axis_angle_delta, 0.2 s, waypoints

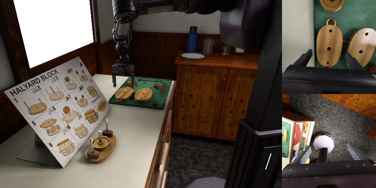R 456 -165 1243, 0 0 -100, 0 -100 0, 110. L 373 518 925, 0 0 -100, -42 -91 0, 99. Base. Camera -689 613 1371, 89 -16 -42, -18 -98 0

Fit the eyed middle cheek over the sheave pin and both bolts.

right position: 0.0 0.0 0.0; rotation: 1.00 0.02 -0.04 0.1
left position: 0.0 -0.1 -0.3
base: 0.0 0.0 0.0
